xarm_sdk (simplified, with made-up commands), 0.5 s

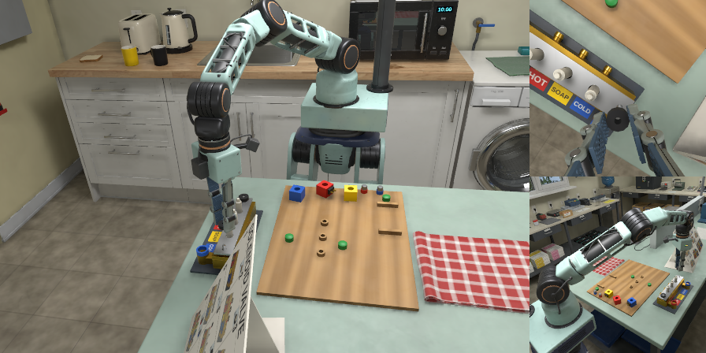R 666 -170 139, 1 0 -100, 59 81 0, 27. Base. Camera 1386 148 709, -82 -25 -51, -26 96 -5
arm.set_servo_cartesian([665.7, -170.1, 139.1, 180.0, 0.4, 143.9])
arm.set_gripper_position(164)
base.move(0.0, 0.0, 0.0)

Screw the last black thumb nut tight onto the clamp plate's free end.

arm.set_servo_cartesian([672.0, -175.1, 107.3, 180.0, 0.5, 148.6])
arm.set_gripper_position(0)
base.move(-0.1, -0.1, 0.0)
